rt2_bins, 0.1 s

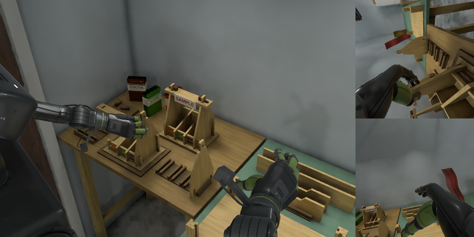R 475 -208 446, 36 76 -55, 92 -18 35, 96, tips 15 -12 123, 21 106 124, 4 106 125, -13 107 122, -28 104 102. L 535 382 163, 85 21 -48, -26 97 -4, 17, tips 15 -31 125, 24 -63 126, 5 -63 125, -10 -41 60, -21 -39 54. Base. Camera 5 -589 1027, 47 65 -60, 79 -61 -4

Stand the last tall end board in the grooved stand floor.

0 128 128 128 128 128 128 0 128 128 128 128 128 128 128 128 128 128 128 128 128 128 128 128 128 128 128 128 128 212 128 128 128 128 128 128 128 128 128 128 127 130 128 128 128 128 128 128
